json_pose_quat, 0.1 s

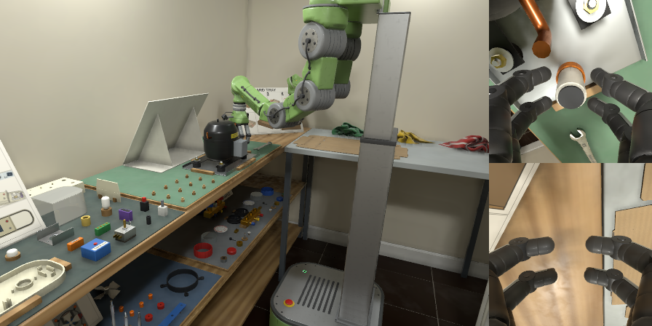R 397 -596 882, 0 3 -100, -99 11 0, 28, tips 18 -22 131, 18 22 130, -18 22 131, -18 -22 131. L 479 -39 885, 1 1 -100, 87 -50 1, 40, tips 18 28 146, 18 -28 146, -18 -28 146, -18 28 147. Base. Camera -165 1311 1248, 39 -87 -29, -91 -42 2
{"right": {"position": [0.397, -0.596, 0.882], "rotation": [0.011, -0.667, 0.745, 0.012], "gripper": 0.028, "thumb": [0.018, -0.022, 0.131], "index": [0.018, 0.022, 0.130], "middle": [-0.018, 0.022, 0.131], "ring": [-0.018, -0.022, 0.131]}, "left": {"position": [0.479, -0.039, 0.885], "rotation": [0.001, -0.865, -0.501, -0.009], "gripper": 0.040, "thumb": [0.018, 0.028, 0.146], "index": [0.018, -0.028, 0.146], "middle": [-0.018, -0.028, 0.146], "ring": [-0.018, 0.028, 0.147]}, "base": [0.000, 0.000, 0.000]}

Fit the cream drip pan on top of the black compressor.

{"right": {"position": [0.428, -0.552, 0.884], "rotation": [0.009, -0.672, 0.740, 0.010], "thumb": [0.019, -0.022, 0.130], "index": [0.018, 0.022, 0.131]}, "left": {"rotation": [0.001, -0.865, -0.501, -0.008], "thumb": [0.019, 0.028, 0.146], "middle": [-0.018, -0.029, 0.146]}}
